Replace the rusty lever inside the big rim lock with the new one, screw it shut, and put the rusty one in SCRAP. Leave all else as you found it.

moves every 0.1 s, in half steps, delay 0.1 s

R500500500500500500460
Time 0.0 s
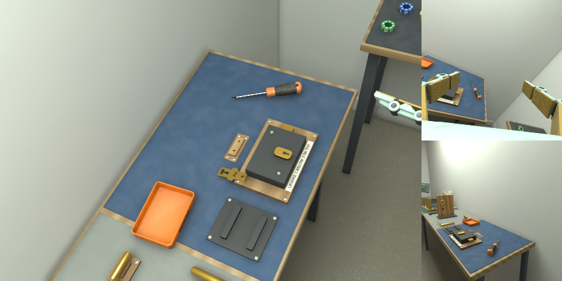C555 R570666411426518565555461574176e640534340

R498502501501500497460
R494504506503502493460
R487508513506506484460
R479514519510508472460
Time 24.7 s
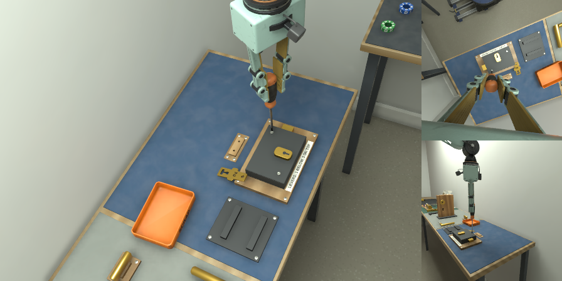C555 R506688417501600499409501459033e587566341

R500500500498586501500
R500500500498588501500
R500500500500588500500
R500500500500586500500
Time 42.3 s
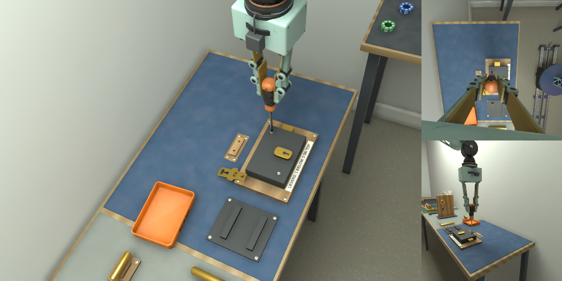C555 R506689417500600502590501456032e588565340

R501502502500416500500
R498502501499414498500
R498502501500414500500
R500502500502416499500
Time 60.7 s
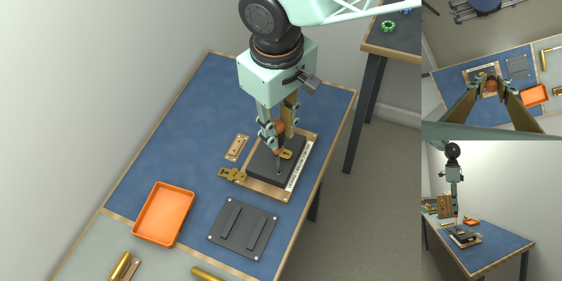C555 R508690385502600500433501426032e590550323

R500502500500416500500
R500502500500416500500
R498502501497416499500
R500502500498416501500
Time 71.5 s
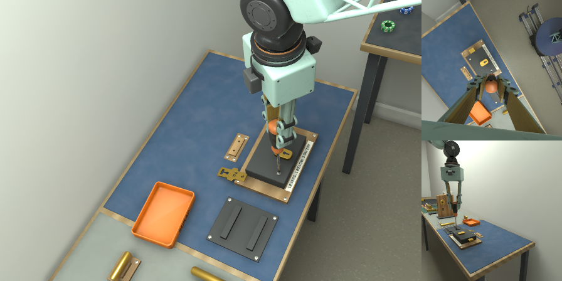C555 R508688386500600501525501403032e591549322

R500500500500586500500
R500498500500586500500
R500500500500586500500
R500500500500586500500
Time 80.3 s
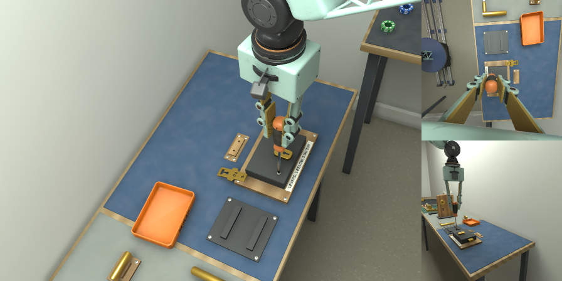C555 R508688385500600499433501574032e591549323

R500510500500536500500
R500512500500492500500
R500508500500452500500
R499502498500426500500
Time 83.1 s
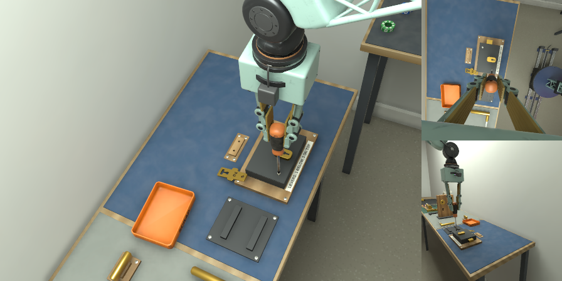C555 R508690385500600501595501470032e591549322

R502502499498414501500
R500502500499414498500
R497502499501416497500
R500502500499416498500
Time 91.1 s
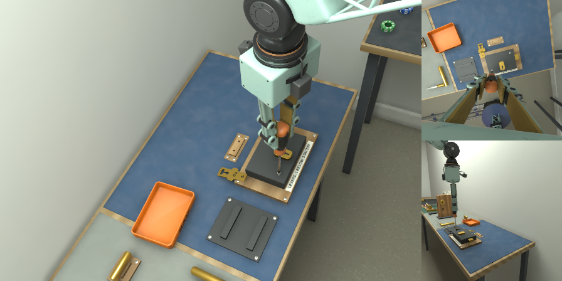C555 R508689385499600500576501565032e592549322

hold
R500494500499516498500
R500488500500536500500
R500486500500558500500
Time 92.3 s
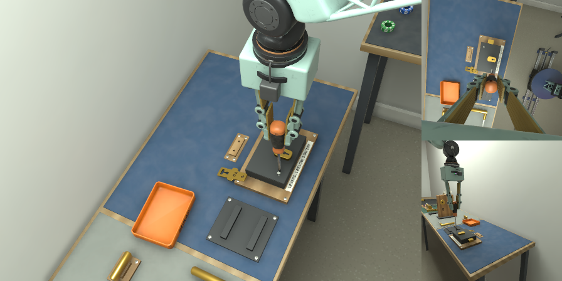C555 R508688385499600501585501447032e592548322

R500500500500584500500
R500500500500584500500
R500500500500582500500
R500500500500582500500
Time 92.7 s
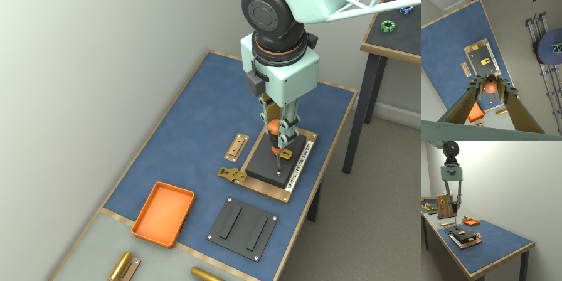C555 R508688385500600501540501408032e592548322

R500500500500582500500
R500500500500584500500
R500500500500584500500
R500500500498586501500
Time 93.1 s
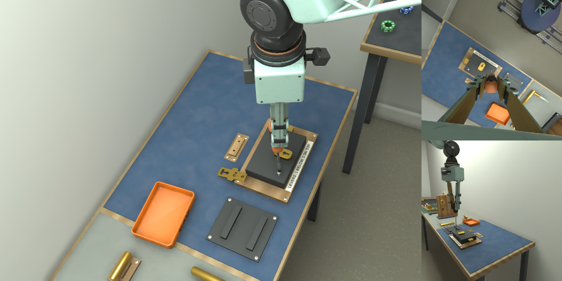C555 R508688385501600501481501402032e591548322

R500500500498586501500
R500500500500586500500
R500500500500586500500
R500502500500574500500
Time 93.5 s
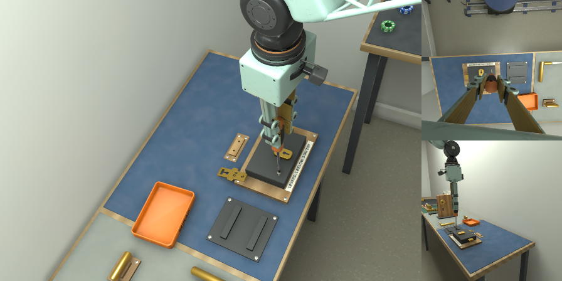C555 R508688385501600500427501431032e591549322

R500508500
R500514500500498500500
R500510500500456500500
R500508500500430500500
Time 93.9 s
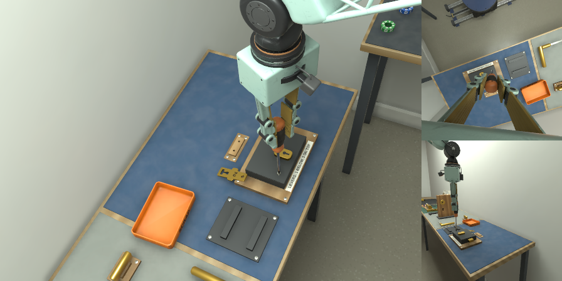C555 R508689385500600500424500435032e591549322

R500508500500418500500
R500508500500416500500
R500508500500416500500
R500508500501416497500
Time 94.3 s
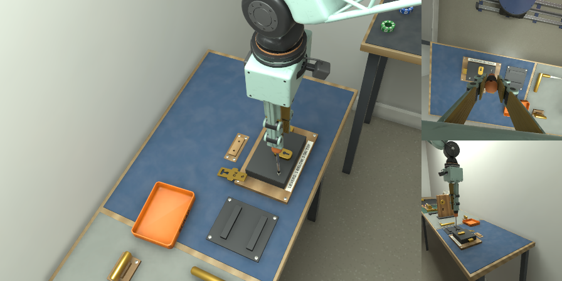C555 R508689386500600500473500404032e591549322

R500508500502416499500
R501506497500416500500
R502504499500418500500
R500504500499418498500
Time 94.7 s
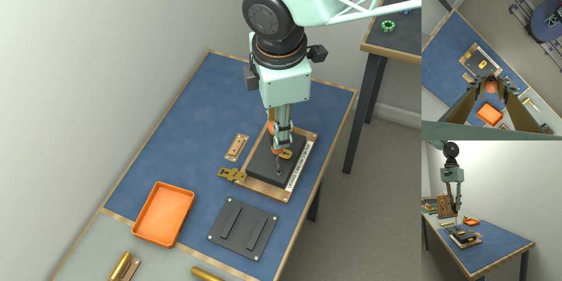C555 R508689386499600501531502405032e591548322

R500504500499418498500
R500504500499416498500
R502502499500418500500
R502502499500418500500
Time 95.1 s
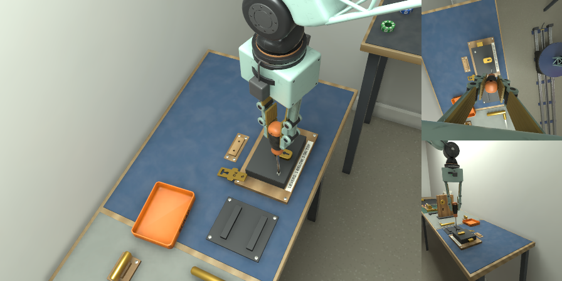C555 R508689386499600501579501439032e591549322

R500502500499418498500
R500502500499430498500
R500502500499462498500
R502502499500488500500
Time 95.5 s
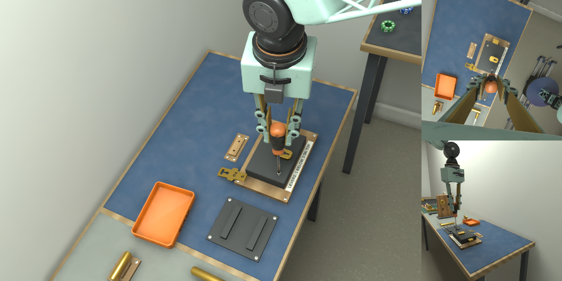C555 R508689386499600500598501481032e592549322

hold
hold
R499498498
R499492498
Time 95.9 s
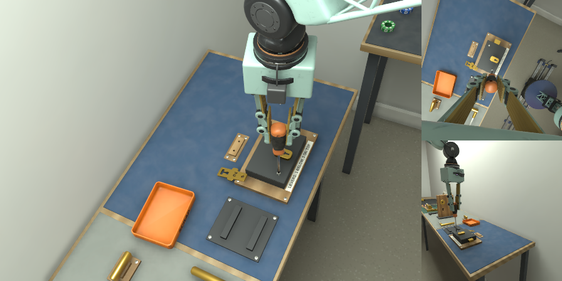C555 R508689386499600500598501481032e592549322

R500482500
R500476500
R500478500
R500484500500506500500
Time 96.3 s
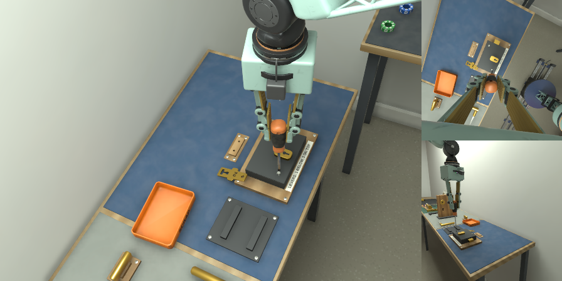C555 R508686385499600500598501481032e592547321

R500492500500534500500
R500498500500566500500
R500500500500582500500
R500498500500584500500
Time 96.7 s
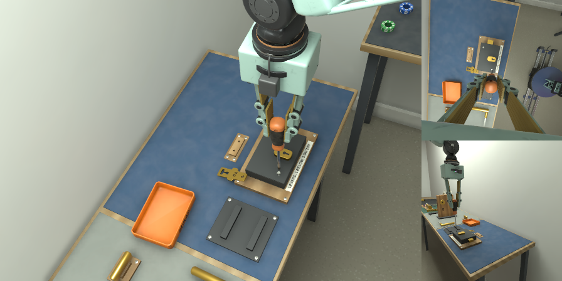C555 R508685385499600501584501445032e593547321

R500498500500584500500
R500500500500584500500
R500500500500584500500
R500500500500584500500
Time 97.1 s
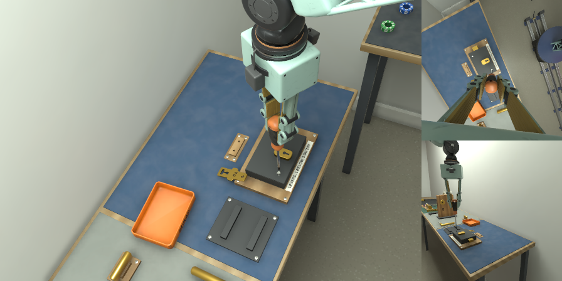C555 R508685385500600501537501407032e593547321

R500498500500584500500
R500500500500586500500
R500500500500586500500
R500500500500584500500
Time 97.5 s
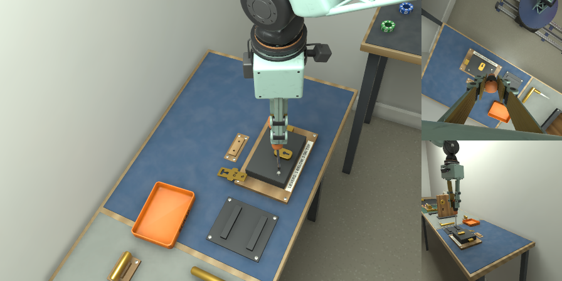C555 R508685385500600501476501403032e592547321

R500500500500584500500
R500500500500584500500
R500500500498584501500
R501498502498584501500
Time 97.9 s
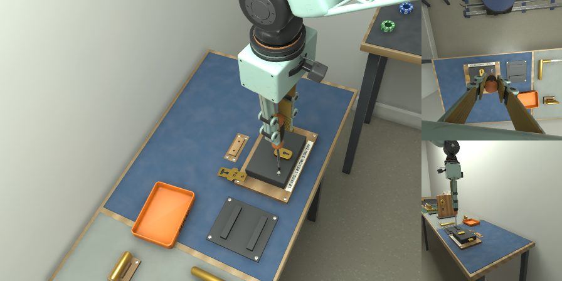C555 R508685385501600501425501434032e592548321

R501498502500584500500
R500500500500586500500
R499500498500584500500
R500500500500584500500
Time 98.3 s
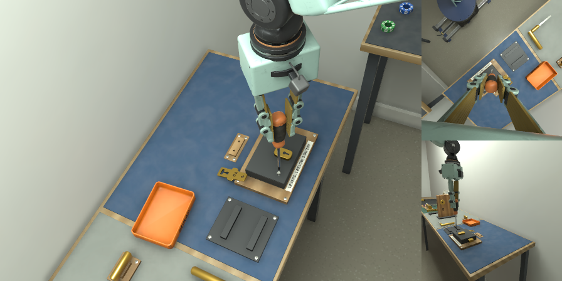C555 R508685385501600500401501489032e592548321

R500500500500584500500
R500500500500584500500
R500500500500584500500
R500500500500584500500
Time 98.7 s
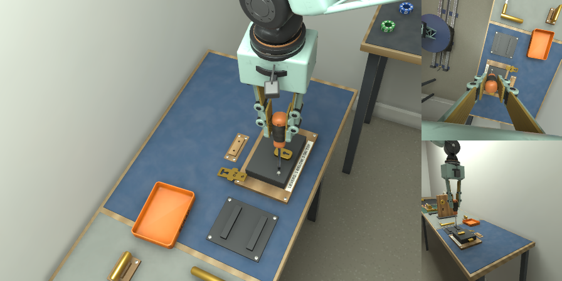C555 R508685385501600500412501548032e592548322

R500500500500584500500
R501498502499558503500
R504496507499526506500
R509498518497510509500
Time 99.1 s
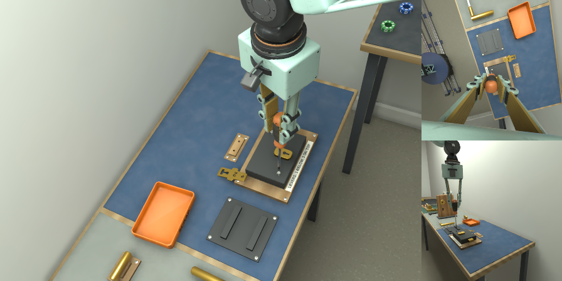C555 R508685386499600499439500579032e593547322

R514500532495508515500
R521506546495510522500
R527510556495514529500
R532516563494518535500
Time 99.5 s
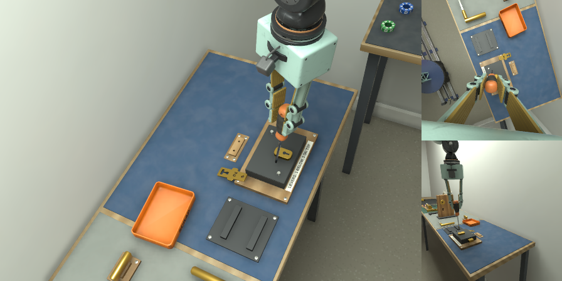C555 R512686394485599497446494584032e601545327

R535520568494518538500
R535524568494518538500
R534526566494518538500
R529530562494518535500
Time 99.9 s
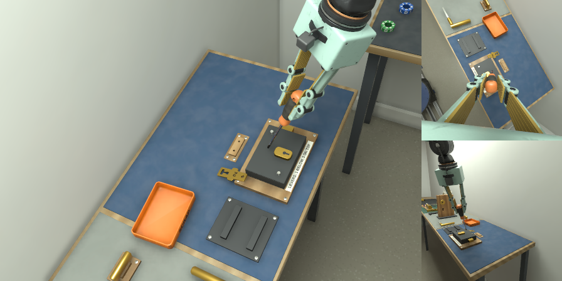C555 R519691407460591496460486591032e613544337

R528530558495518532500
R525532553495516532500
R524536551495516532500
R521540551495516532500
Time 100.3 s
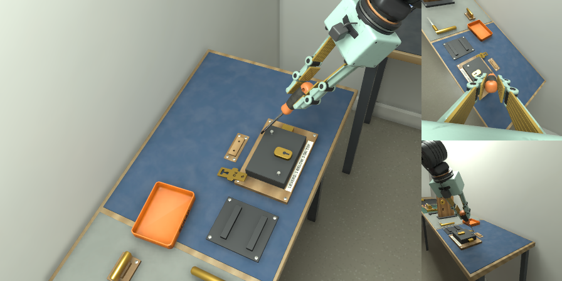C555 R524697418440580499474483595032e621548348

R519540550495518532500
R517542551494518535500
R516548549495518537500
R514550551494518538500
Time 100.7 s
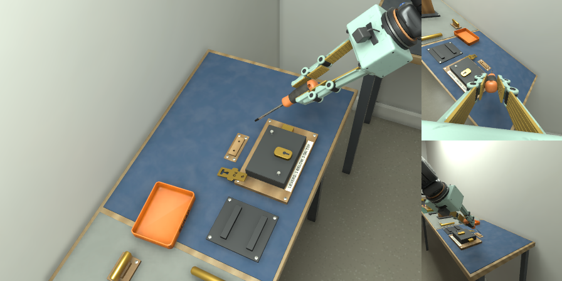C555 R528706428423564504490483598032e626558362

R510554548494520538500
R506556549494520538500
R502558547495520537500
R499558546495520539500
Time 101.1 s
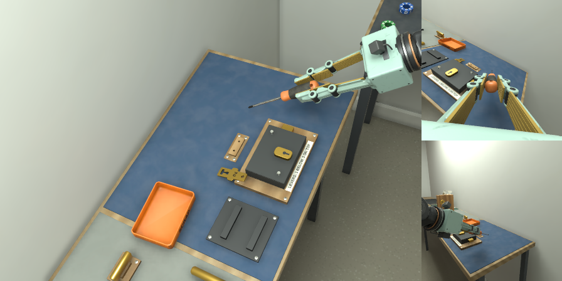C555 R529717438411544513508487599032e627576378

R495558544495520539500
R493558543495520539500
R491558537496518534500
R490554533495516529500
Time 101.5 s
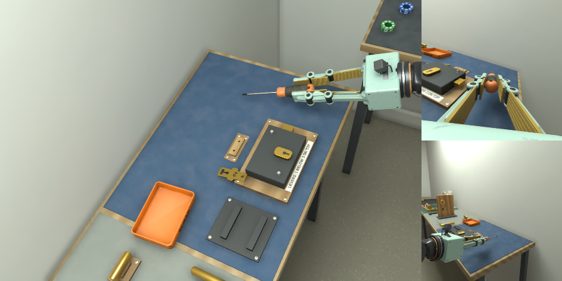C555 R528729447405521523522495597032e624600391

R489550524497514524500
R493544514499510517500
R496534508499506510500
R497524502
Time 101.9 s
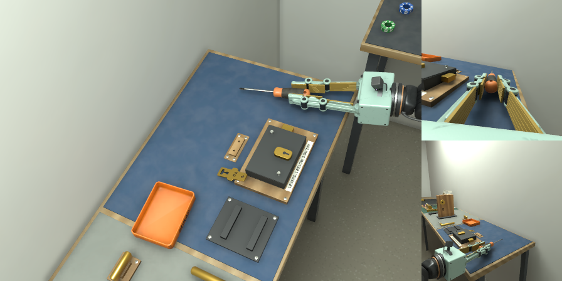C555 R527738451405509529529500596032e621616396

R497514499
R499508498
R500504500500502500500
hold
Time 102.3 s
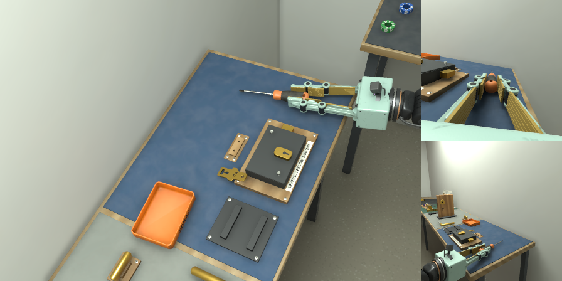C555 R527740451405509530530500595032e620618396

hold
hold
R500500500500500500520
hold
hold
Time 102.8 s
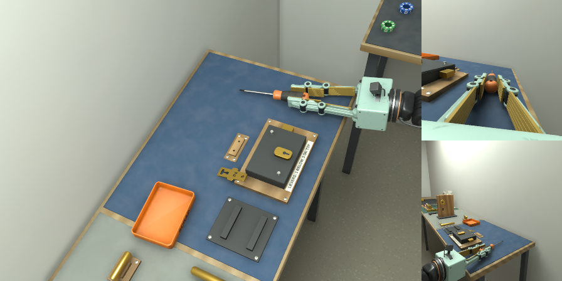C555 R527740451405509530530500595039e620618396

hold
hold
R500494500
R500484500
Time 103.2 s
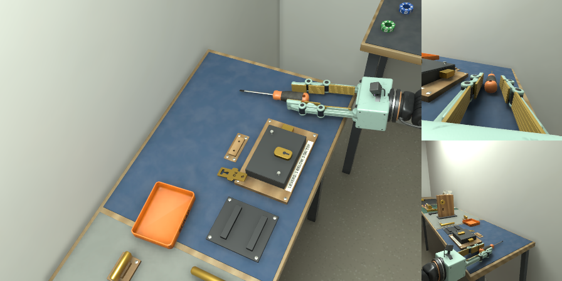C555 R527739451405509530530500595052e620618396

R500466500
R499454498501500497468
R496450493500498493500
R492456488500494486500
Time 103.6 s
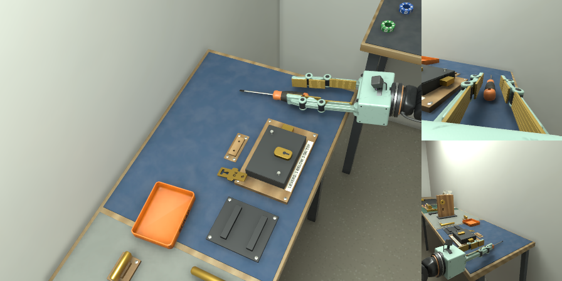C555 R526731450405511530530499595050e620609393

R488470482501490476500
R485482474501488468500
R483490470502488463500
R483494470500486460500
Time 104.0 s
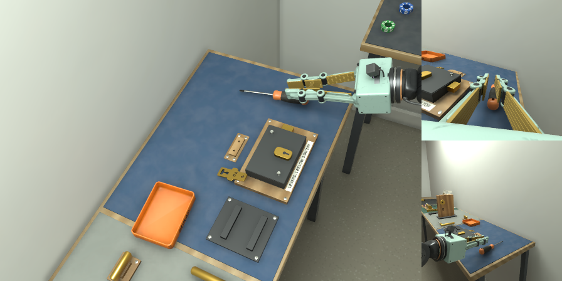C555 R523727446407528523523493597021e620593386

R482496469499486458500
R482496469500486457500
R482496469501486458500
R482494469501486458500
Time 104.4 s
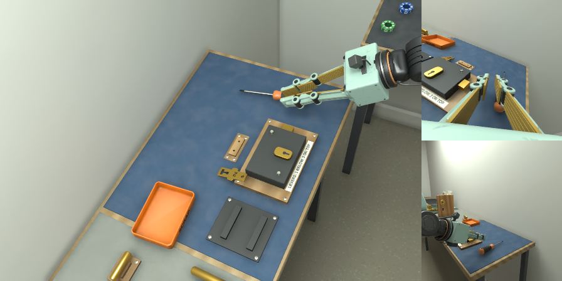C555 R520726439416553515510489599021e617579375

R483496470501488458500
R482496469500488460500
R484496475500488464500
R485498477500490467500
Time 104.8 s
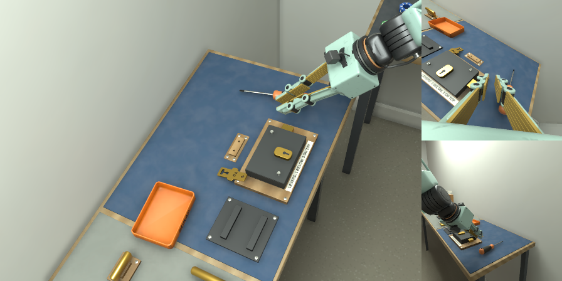C555 R516725434432573508498487599020e612571366

R487496477501490468500
R486496476502490470500
R487500477502490470500
R487500477500490471500
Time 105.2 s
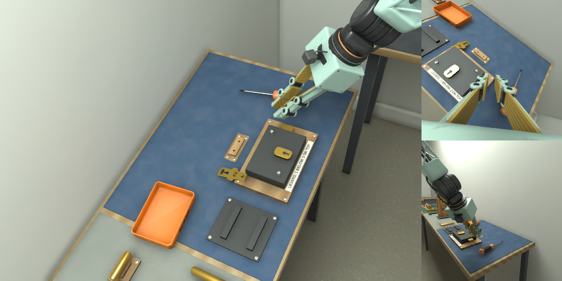C555 R513725429448585504488488599021e605568359

R489498476500490471500
R489500476502492470500
R487500473501490468500
R483498470500488464500
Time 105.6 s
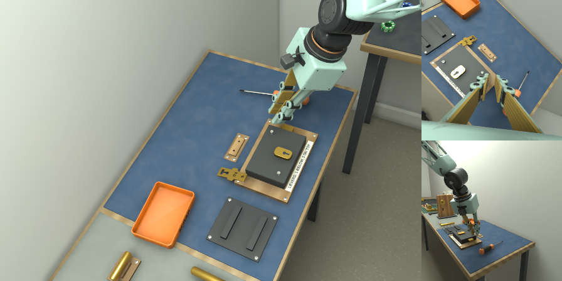C555 R510724424466594501479491597021e598569354

R485500469501486461500
R485500469502488460500
R487504473502490463500
R490510478502492470500
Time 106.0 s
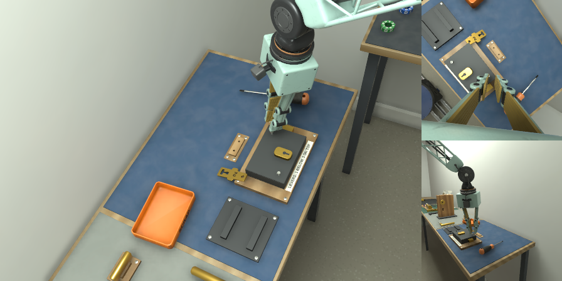C555 R507723419491600500470497595021e586576349

R495516484501494480500
R499522491501496490500
R499520496
R501516497
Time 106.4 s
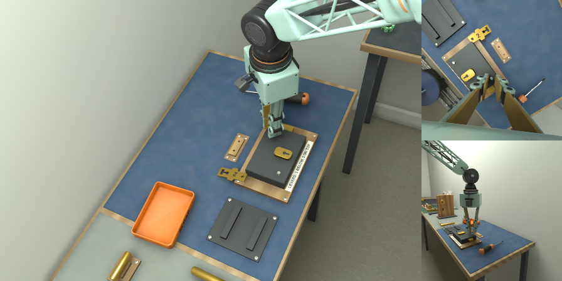C555 R506727417500600500467500594020e580581348

hold
hold
hold
R500500500500500500480
R500502500
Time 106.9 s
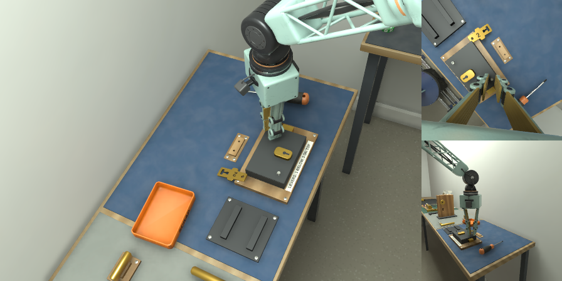C555 R506728417500600500467500594021e580581348

hold
hold
hold
hold
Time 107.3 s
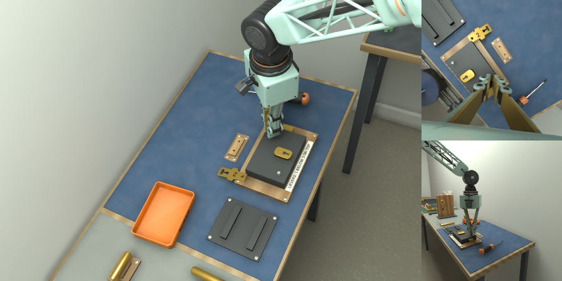C555 R506728417500600500467499594008e580581348

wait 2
R500496500
R500492500
R500490500
R500488500
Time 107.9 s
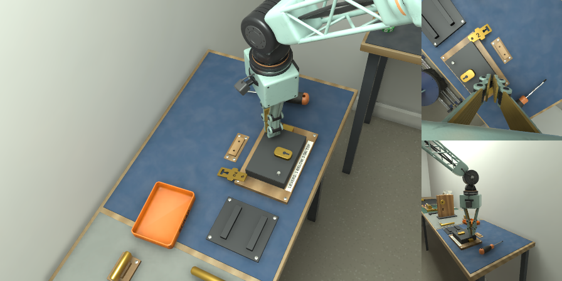C555 R506727417500600500467500594008e580581348

R499484498
R496478498499504498500
R487484502499512498500
R478494503500520500500
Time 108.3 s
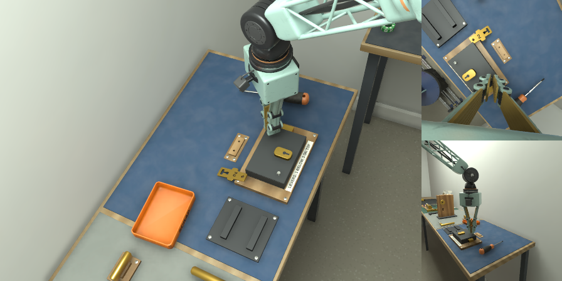C555 R506723417500600500469500595008e580580347

R466506503500530500500
R460514500500538500500
R456518503500540500500
R456518503501540502500
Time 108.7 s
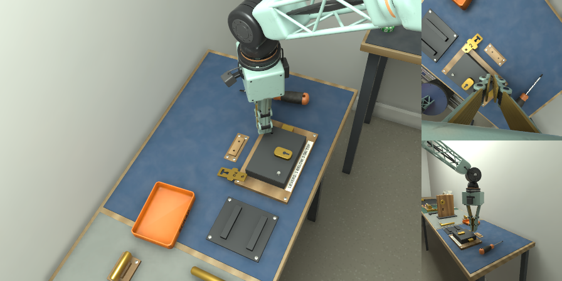C555 R498725417501600499491501600008e575587348

R456518503502540503500
R455518501501540502500
R458520501501538502500
R461520502501534502500
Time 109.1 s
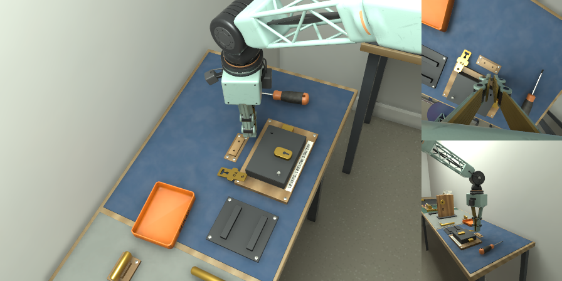C555 R489728418501600499520500598008e570596349

R472522501501526502500
R482522502501516502500
R491520501501508502500
R496514501
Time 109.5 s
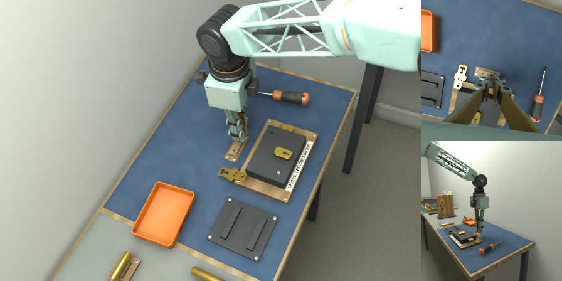C555 R484733418501600500536500593008e567602349

hold
hold
hold
hold
